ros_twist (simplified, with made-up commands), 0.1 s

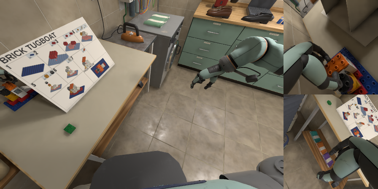R 398 -301 1024, 0 0 -100, 18 98 0, 32, tips 12 9 104, 13 69 105, 5 37 62. L 524 589 984, -15 0 -99, -84 53 13, 17, tips 14 -18 91, 14 -57 92, 5 -38 53. Base. Camera 117 -9 1393, 58 -7 -81, -11 -99 1

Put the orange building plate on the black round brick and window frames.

right_twist: {linear: {x: 0.000, y: 0.000, z: 0.000}, angular: {x: 0.00, y: 0.00, z: 0.00}}
right_gripper: {position: 0.031}
right_thumb: {thumb_x: 0.000, thumb_y: 0.000, thumb_z: 0.000}
right_index: {index_x: 0.000, index_y: 0.000, index_z: 0.000}
right_middle: {middle_x: 0.000, middle_y: 0.000, middle_z: 0.000}
left_twist: {linear: {x: 0.000, y: 0.000, z: 0.000}, angular: {x: 0.00, y: 0.00, z: 0.00}}
left_gripper: {position: 0.019}
left_thumb: {thumb_x: 0.000, thumb_y: 0.000, thumb_z: 0.000}
left_index: {index_x: -0.001, index_y: -0.015, index_z: 0.001}
left_middle: {middle_x: 0.000, middle_y: 0.000, middle_z: 0.000}
cmd_vel: {linear: {x: 0.000, y: 0.000}, angular: {z: 0.00}}
